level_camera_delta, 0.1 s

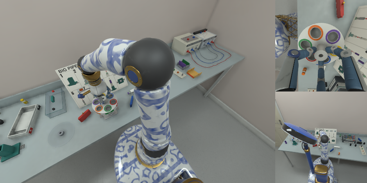R -205 520 357, 0 100 1, -23 -1 97, 28, tips 0 -22 145, 19 11 145, -19 11 145. Base. Camera 1496, 0 78 62, 100 0 0

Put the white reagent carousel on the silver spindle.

R501506499500500500486t500526486i469482477m532482477 B500500500
